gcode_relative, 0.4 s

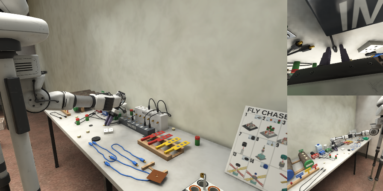R 785 165 16, -52 19 -83, -34 -94 0, 28. Base. Camera -111 -803 504, 80 56 -22, 57 -82 -4

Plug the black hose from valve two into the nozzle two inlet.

G91 G1 X0.0 Y0.0 Z-0.3 A0.0 B0.0 C0.0 S0.0
